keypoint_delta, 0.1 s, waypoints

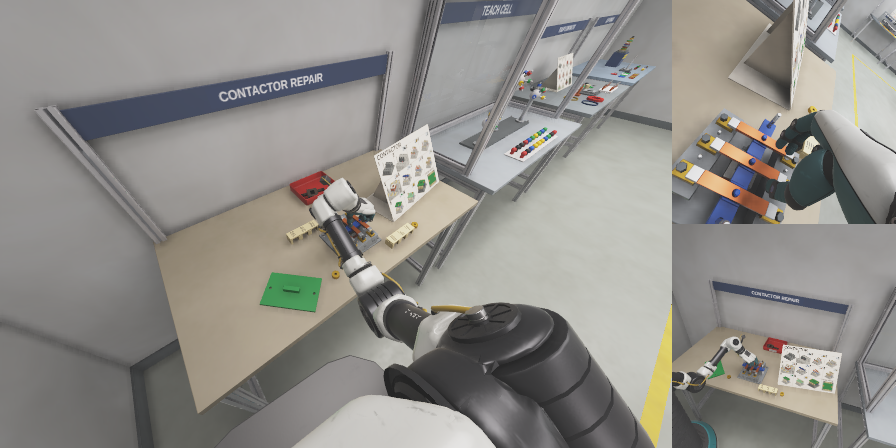R 75 582 576, -6 100 6, 79 1 62, 39, tips 15 20 125, 24 74 126, 6 74 125, -10 41 65, -21 39 60. Base. Head -32 46. Camera 708, 0 72 69, 100 0 0

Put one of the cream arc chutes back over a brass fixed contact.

R486474503492500494510500507t500494500i500505500m500505500r500500501l500500500 B500501500 E503500
